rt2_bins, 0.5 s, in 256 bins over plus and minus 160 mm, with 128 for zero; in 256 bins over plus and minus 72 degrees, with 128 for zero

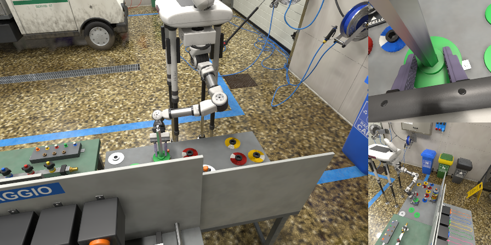R 713 -344 114, 78 -9 -62, -12 -99 -1, 42. Base. Camera 1588 -380 1079, -75 15 -65, 21 98 -2

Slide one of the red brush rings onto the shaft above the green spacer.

0 128 128 129 128 128 128 87 128 128 128
